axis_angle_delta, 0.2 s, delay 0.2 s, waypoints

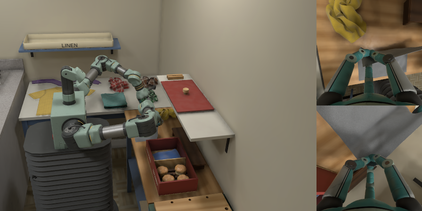R 535 54 108, 41 46 -79, 68 42 60, 0, tips 0 -4 147, 8 1 148, -5 7 148. L 530 267 109, 42 -20 -88, 41 -83 38, 0, tips 0 7 148, 7 -1 148, -8 -6 149. Base. Camera 127 -1540 1156, 22 85 -49, 97 -22 4

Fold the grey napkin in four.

right position: -4.1 0.0 -0.6; rotation: 0.80 -0.60 0.01 1.2; gripper: 3.2; thumb: 0.0 2.3 -1.5; index: -3.1 -1.5 -2.5; middle: 2.8 -2.0 -2.4
left position: -3.7 0.0 -0.7; rotation: -0.18 -0.98 -0.03 1.7; gripper: 3.2; thumb: 0.0 -2.5 -1.6; index: -2.9 1.5 -2.4; middle: 3.2 2.0 -2.6
base: 0.0 0.1 0.0
